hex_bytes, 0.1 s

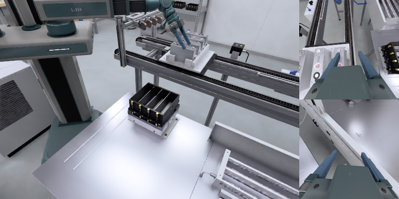R -632 379 194, 15 72 -68, -98 0 -22, 80. L 211 391 901, 55 76 -33, -52 0 -85, 60. Camera 690, 1 67 75, 100 -2 0

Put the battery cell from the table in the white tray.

8017FC8038008008000008828F48668028117FF406
